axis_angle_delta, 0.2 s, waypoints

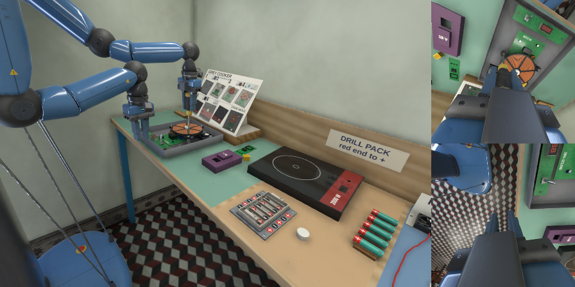R 349 -138 972, 0 0 -100, 99 15 0, 24. L 588 -98 1041, 0 0 -100, -23 97 0, 30. Base. Camera 80 -840 1295, 61 67 -43, 76 -65 7

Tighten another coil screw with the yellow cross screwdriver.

right position: 0.1 0.0 0.0
left position: -0.1 0.1 0.0; rotation: 0.43 0.76 -0.49 0.3; gripper: 0.0
